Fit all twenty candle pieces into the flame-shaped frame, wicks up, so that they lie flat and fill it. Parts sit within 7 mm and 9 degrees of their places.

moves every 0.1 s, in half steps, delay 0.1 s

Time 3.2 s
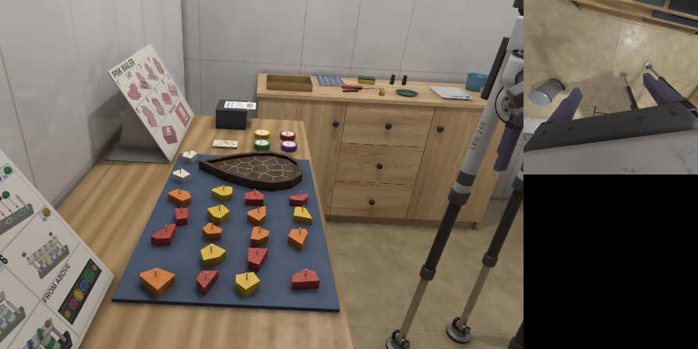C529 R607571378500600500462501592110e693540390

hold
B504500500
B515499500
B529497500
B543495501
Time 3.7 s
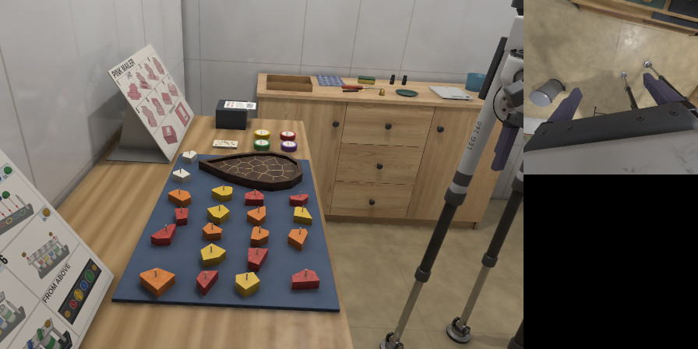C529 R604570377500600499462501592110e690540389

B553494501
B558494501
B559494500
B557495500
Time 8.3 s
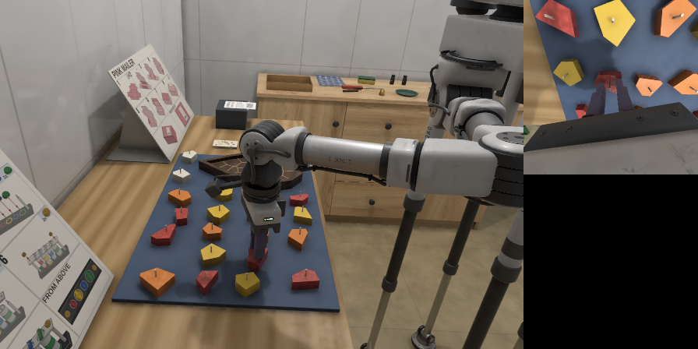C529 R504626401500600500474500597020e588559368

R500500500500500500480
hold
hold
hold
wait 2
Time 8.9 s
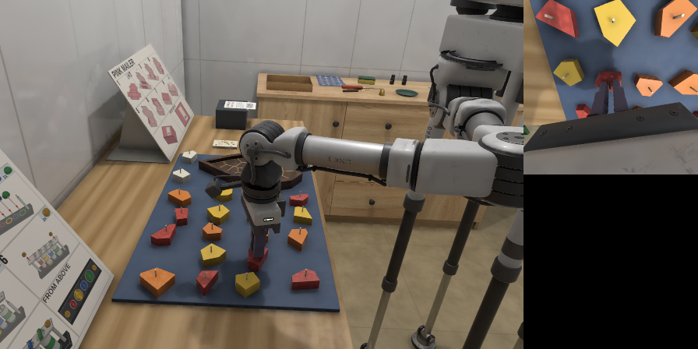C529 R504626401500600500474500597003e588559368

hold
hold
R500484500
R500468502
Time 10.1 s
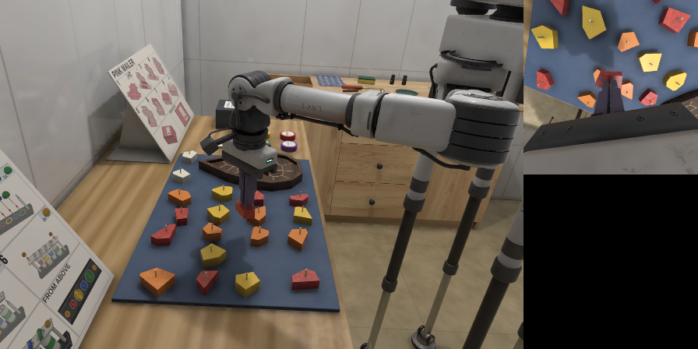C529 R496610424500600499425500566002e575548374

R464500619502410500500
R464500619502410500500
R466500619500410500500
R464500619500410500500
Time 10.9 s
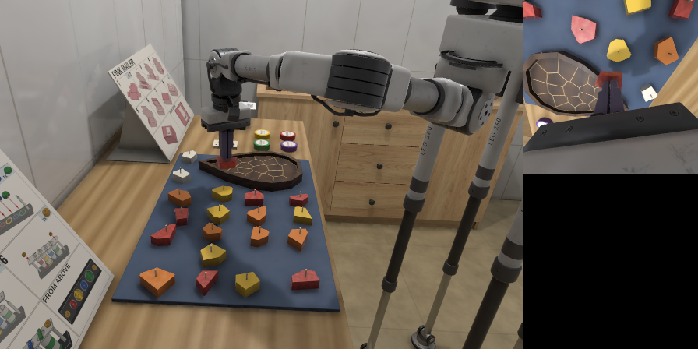C529 R481610477500600500417500444002e540541405

R470504599500426500500
R477510577500442502500
R486518549500462502500
R493522526500480500500
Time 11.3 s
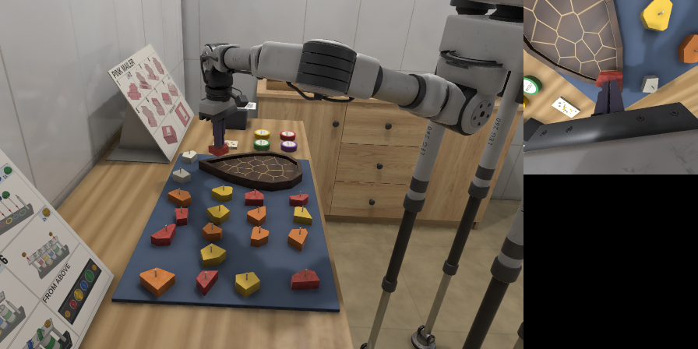C529 R475612496500600500455500411002e530541424

R496520510500490500500
R498514502
R500508500
hold
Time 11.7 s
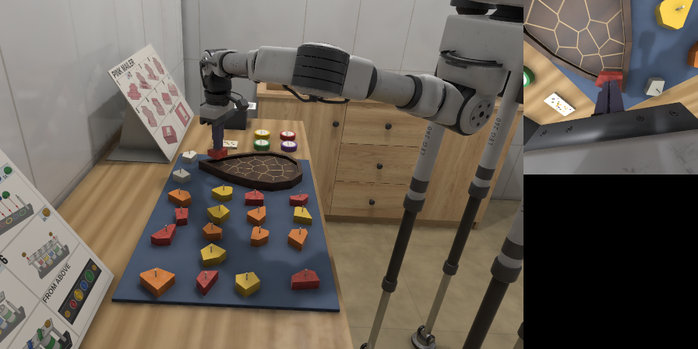C529 R474615499500600500461500408002e528543427

R500502500
hold
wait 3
R500500498
R498500496
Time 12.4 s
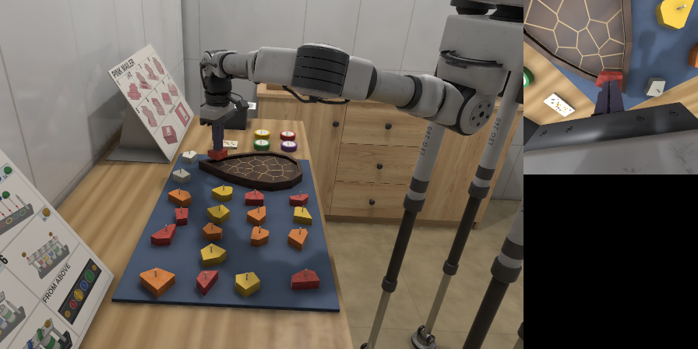C529 R474616499500600500460500408002e528543427

hold
R498504498
R500514500
R500524500
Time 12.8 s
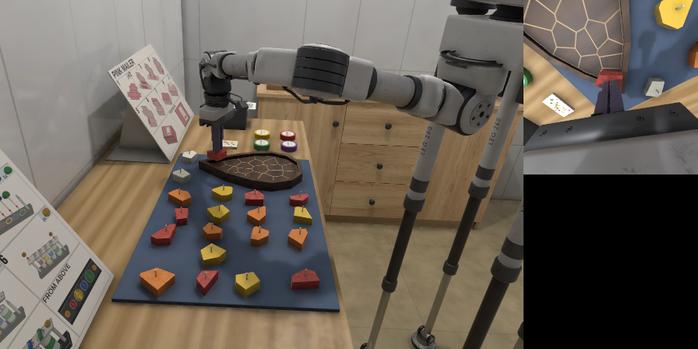C529 R474616498500600500461500408002e528544427

R498526500
R496520500
R496514502
R498508502500500500511
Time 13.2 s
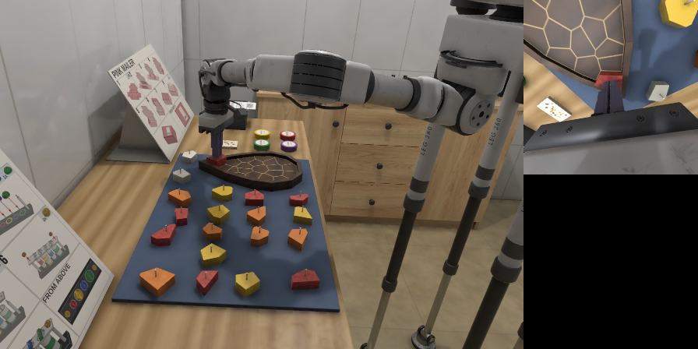C529 R473621498500600500461500408002e527546427

R500504500
hold
hold
hold
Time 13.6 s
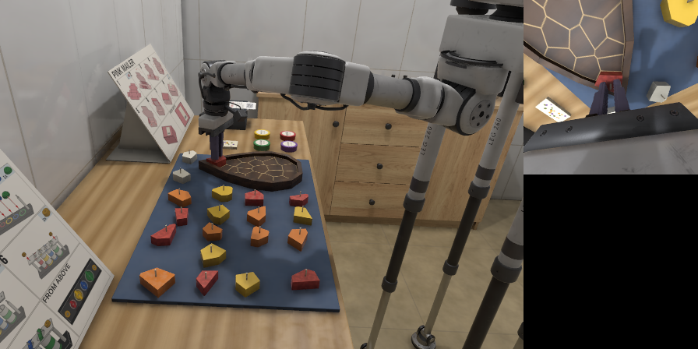C529 R473622498500600500460500408013e527547427

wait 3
R500486500
R498472498500502500500
R498466492500506500500
R497472482500512500508
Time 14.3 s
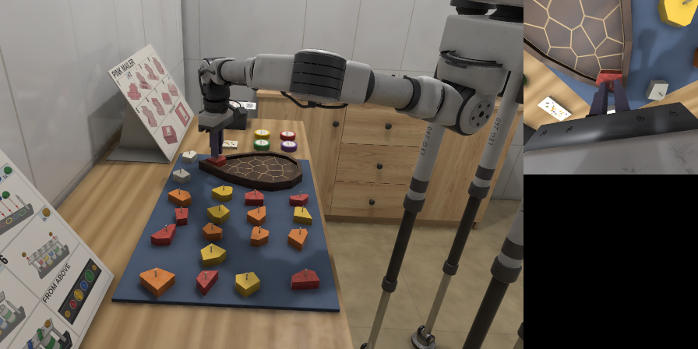C529 R473619498500600500460500408013e527545427

R493482464500526500500
R488490444500542500500
R483496419502560500500
R480500401502574500500
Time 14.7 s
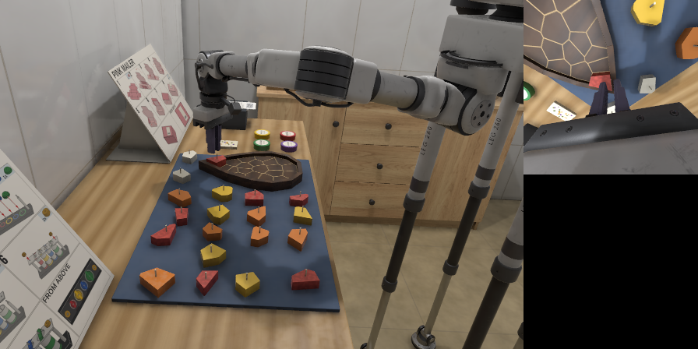C529 R472615491500600500443500418015e529544422

R478502393500580500500
R478500393500582502500
R478500391500582502500
R478500391500582500500
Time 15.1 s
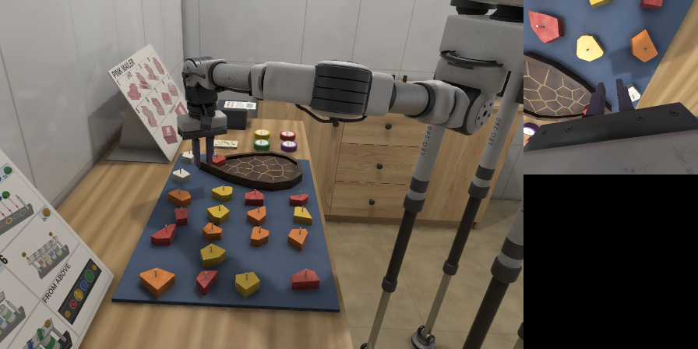C529 R467615468500600500408500462021e535547409

R478506393500582500500
R478512397500578500500
R483518411498568500500
R487522430498554502500
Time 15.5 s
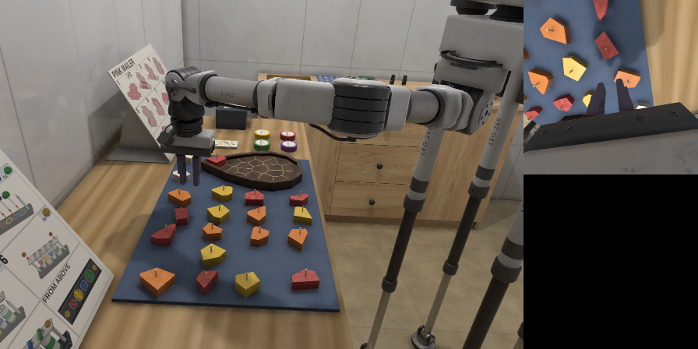C529 R463616445500600501402500520021e541551400

R492524456500534500500
R495520476500518500500
R498514490500508500500
R498508496
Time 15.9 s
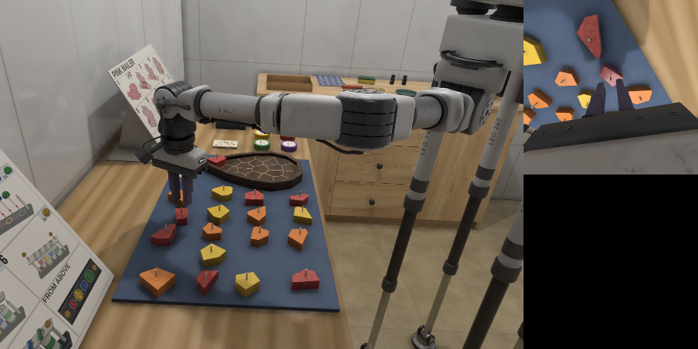C529 R461621434500600500412500547021e543555397

hold
hold
hold
R500512500
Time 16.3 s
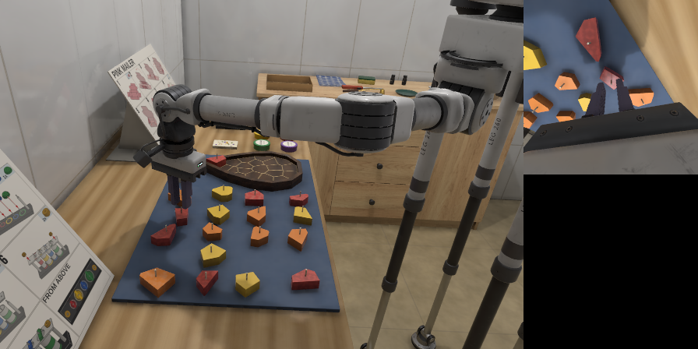C529 R460622434500600500412500548021e543555397

R498524500
R498524500
R500516502
hold
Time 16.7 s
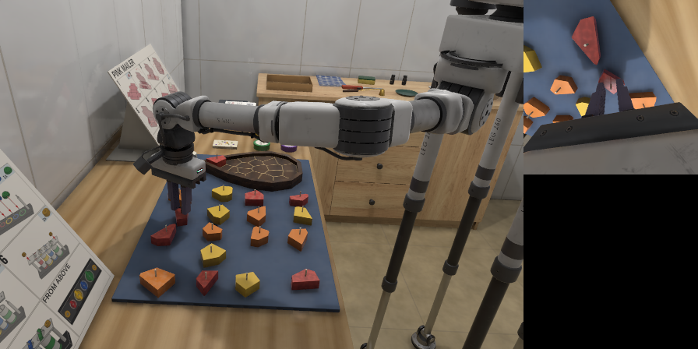C529 R460626434500600500412500548021e542557397

R500504500
R500500498500500500479
R500500500
hold
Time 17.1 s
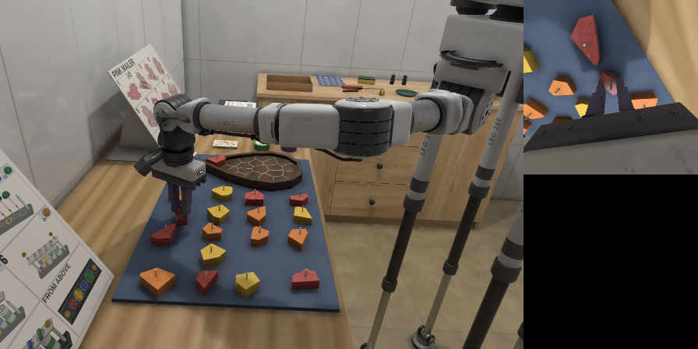C529 R460626434500600500412500548021e542558397

hold
hold
hold
hold
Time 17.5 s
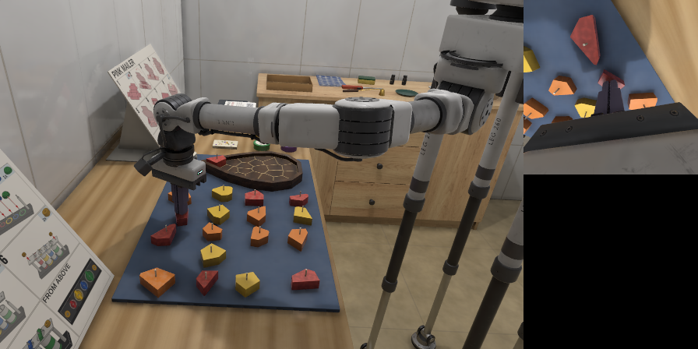C529 R460626434500600500412500548001e542558397

hold
R500484500
R500468500
R502448506500494500500
R505438514500484500500
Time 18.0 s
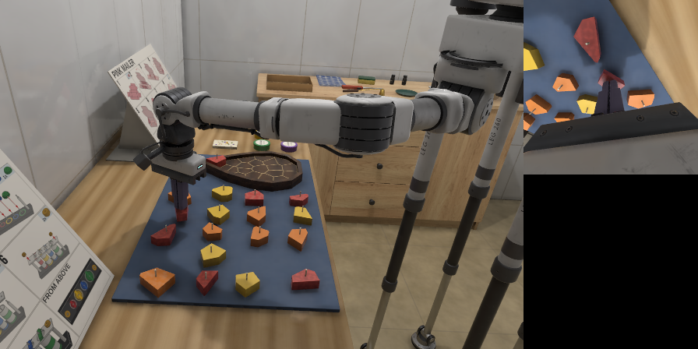C529 R460622434500600500412500547001e542556397

R509444528498468500500
R514458544500450500500
R520474563500428500500
R527486577500410498500
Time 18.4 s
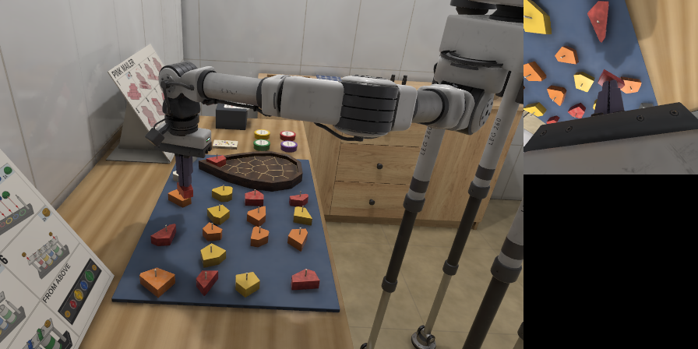C529 R463611441500600500402500519001e543549398

R529496585500404498500
R529498585500402500500
R529500585500400500500
R529500583500400498500
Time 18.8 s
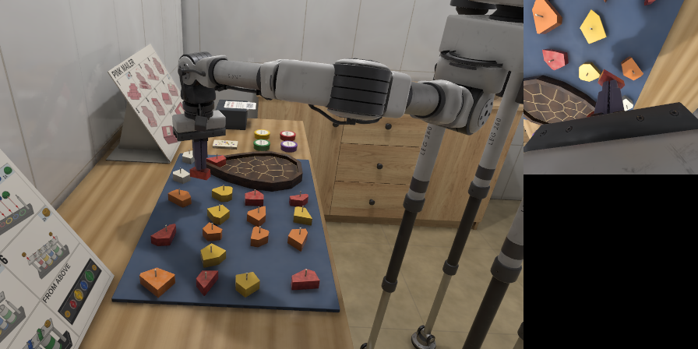C529 R469610460500600500413500450001e540544403

R529500585500400498500
R527500585500402500500
R529500585500402500500
R529500581500404500500
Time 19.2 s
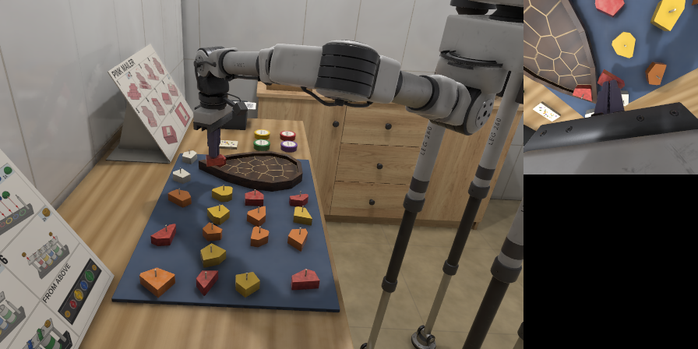C529 R475610478500600500469500405001e536539411

R523504569500418500500
R518510553500436500500
R511518534500458500500
R507522520500476500500
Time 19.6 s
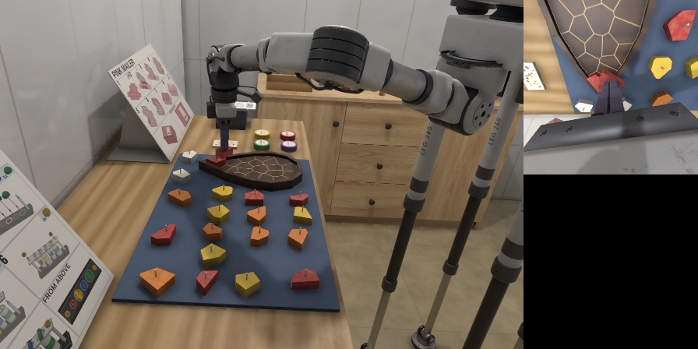C529 R480611492500600500523500403001e533535420

R502520508
R502514502502498500500
R500508500
R500504500500500500500
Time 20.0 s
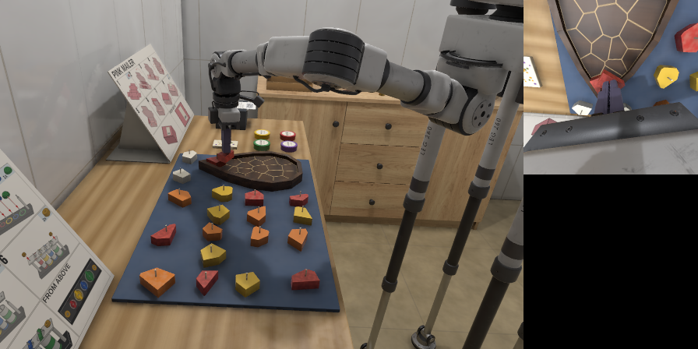C529 R480615493500600500530500405001e532536422

R500502500
hold
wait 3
R500504500500498500500
R500508500
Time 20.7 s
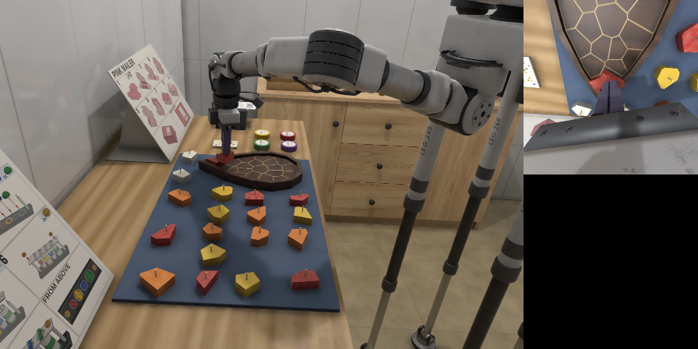C529 R480616493500600500530500405001e532537422

R500516500500498500500
R500524502
R498524500
R498520500
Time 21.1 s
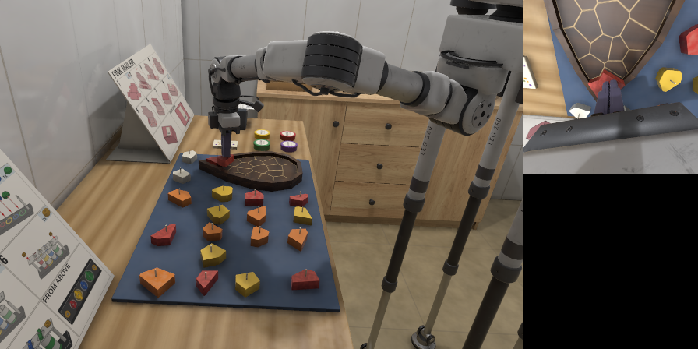C529 R480619493500600500531500405001e531538422

R498514500
R500510500500500500512
hold
hold
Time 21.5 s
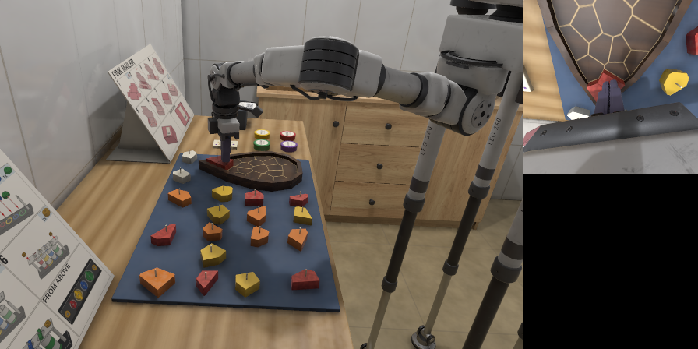C529 R480622493500600500531500405001e530540422

hold
hold
hold
R498484500
R500472498
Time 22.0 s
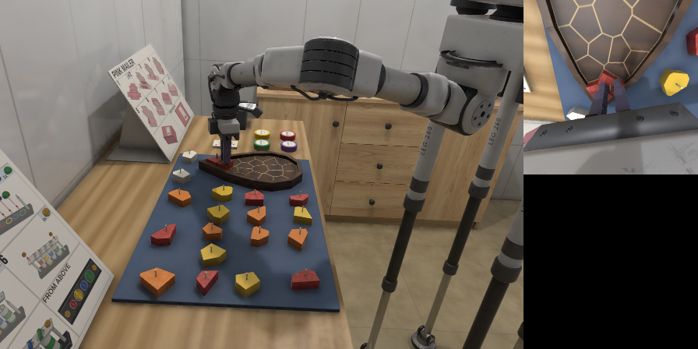C529 R480622493500600500531500405013e530540422

R506468494500504500500
R518472487500508500507
R535480477500518500500
R555488462500528500500e528506441
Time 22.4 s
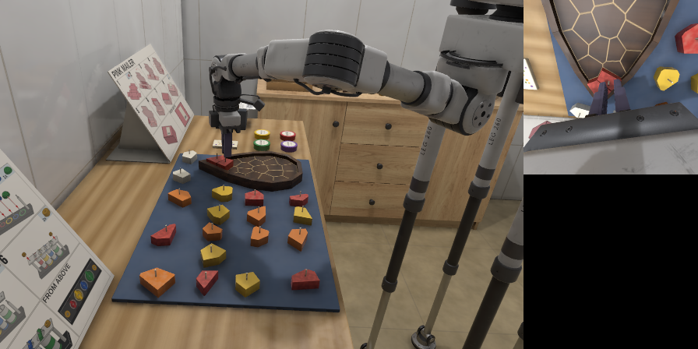C529 R481616492500600500529500404013e532537420

R578494445500542500500e541510420
R594498432500550500500
R601498428500554500500
R605500426500554498500
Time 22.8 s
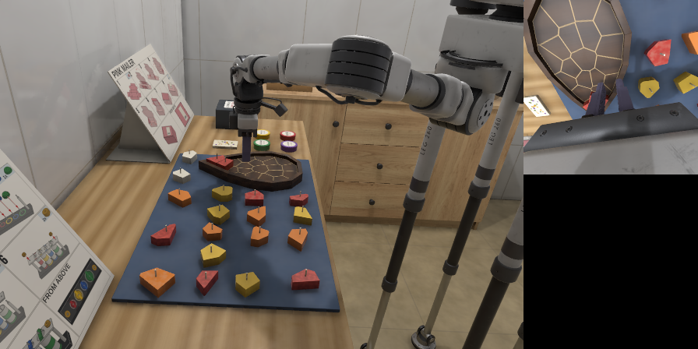C529 R497615481499600500500500400020e542536405

R605504426500554498500
R601510428500554498500
R586518441500546498500
R566522453500536500500
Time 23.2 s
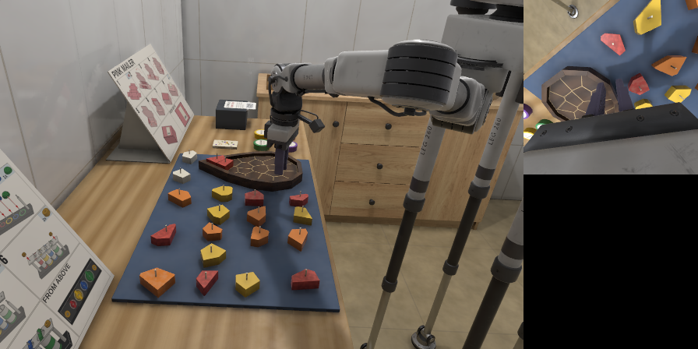C529 R519616465500600500461500408020e559535387

R543524470500522498500
R523522483500512498500
R510514494
R504508498500502500500
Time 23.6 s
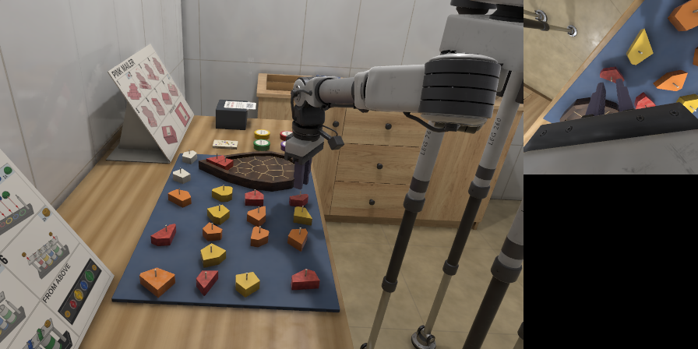C529 R529621458500600500444500417020e568537380

hold
hold
hold
R498514500
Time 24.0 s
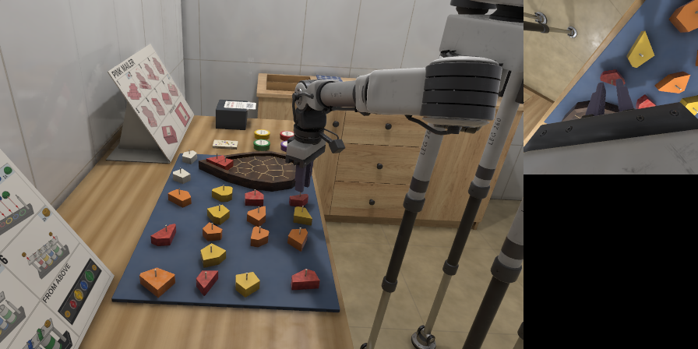C529 R530622458500600500444500417020e569537380

R496526500
R496524500
R498516498
R500508500
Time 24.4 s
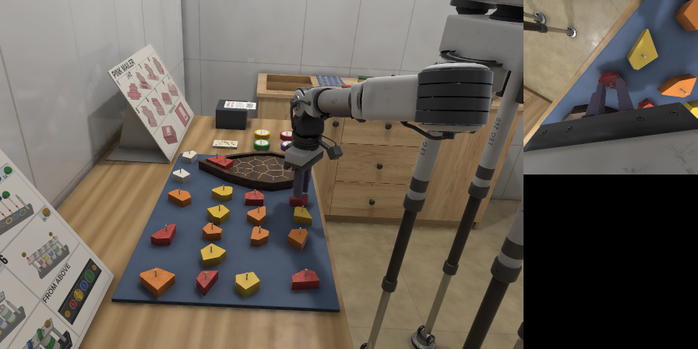C529 R529626458500600500444500417020e567539380

hold
hold
R500500500500500500480
hold
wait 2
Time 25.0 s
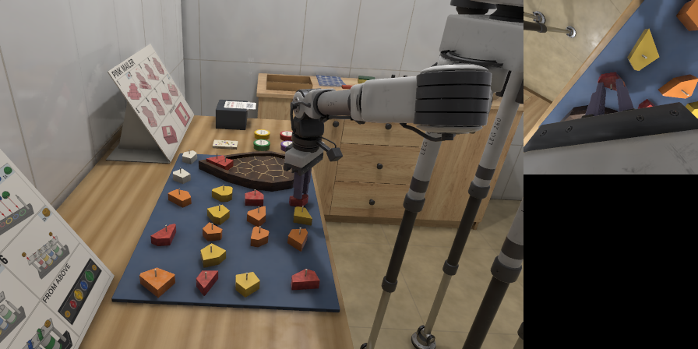C529 R529627458500600500444500417020e567540380

hold
hold
hold
hold
R500484500
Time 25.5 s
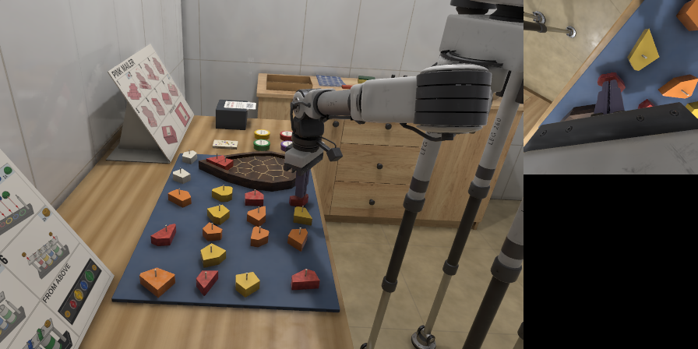C529 R529627458500600500444500417002e567540380

R500466500
R494448502500496500500
R486440509500492500500e502482508
R469446523500486500500e476510511
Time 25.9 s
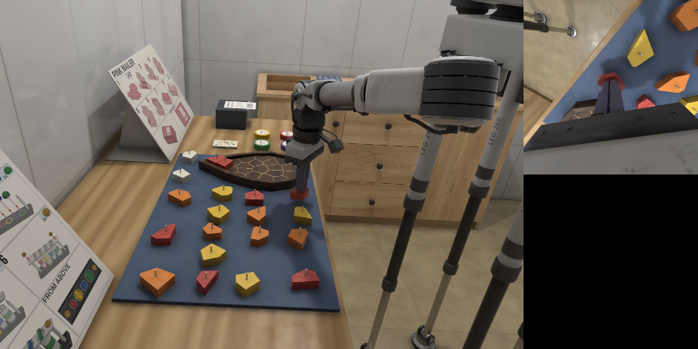C529 R529620458500600500445500417002e569536380

R451460536500478500500e453520522
R432476551500468498500
R416486563500460500500
R411494569498456500500
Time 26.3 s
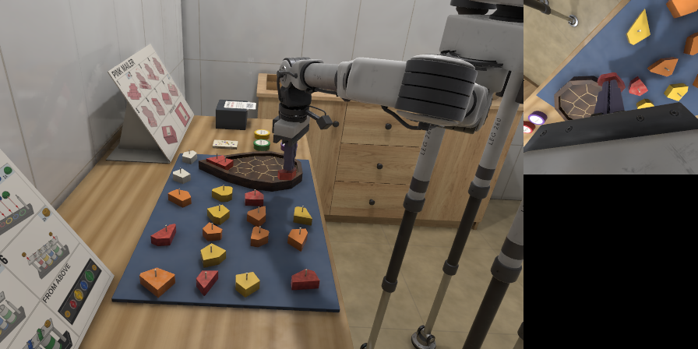C529 R519611465501600500459500409002e560538386

R409500570500456500500
R408502568500456502500
R410502565500458502500
R424506557500464502500
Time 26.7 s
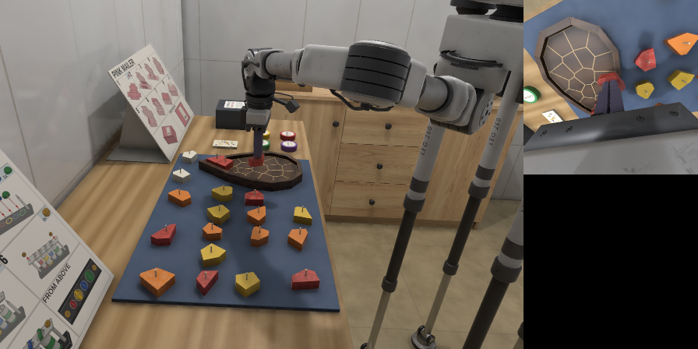C529 R500610480501600500491500400002e543537402

R442512544500472502500
R463518527500482502500
R478522513500490500500
R490520504500494500500
